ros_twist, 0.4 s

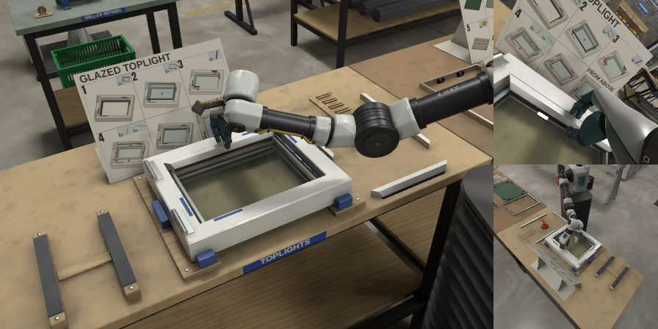R 636 -434 981, 0 1 -100, 35 -94 -1, 22, tips 15 28 125, 23 66 126, 6 65 125, -10 42 57, -22 41 52. Base. Camera 652 597 1697, -5 -79 -61, -99 11 -6

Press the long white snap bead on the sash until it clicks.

twist: {linear: {x: -0.004, y: 0.011, z: -0.030}, angular: {x: -0.14, y: -0.05, z: 0.00}}
gripper: {position: 0.023}
thumb: {thumb_x: 0.000, thumb_y: -0.003, thumb_z: 0.001}
index: {index_x: 0.003, index_y: 0.001, index_z: 0.002}
middle: {middle_x: 0.000, middle_y: 0.000, middle_z: 0.000}
ring: {ring_x: 0.000, ring_y: -0.006, ring_z: 0.011}
little: {little_x: 0.002, little_y: -0.001, little_z: 0.011}
cmd_vel: {linear: {x: 0.000, y: 0.000}, angular: {z: 0.000}}
